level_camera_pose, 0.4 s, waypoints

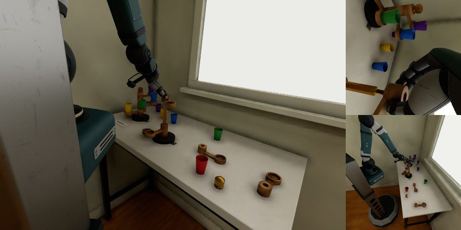R -28 158 705, 62 77 18, -28 0 96, 27, tips 15 24 124, 21 66 125, 4 66 125. Base. Camera 367, 2 33 94, 100 -6 0
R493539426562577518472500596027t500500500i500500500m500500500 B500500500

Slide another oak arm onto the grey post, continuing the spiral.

R493553426563575519469502595012t502521494i499485495m500493497
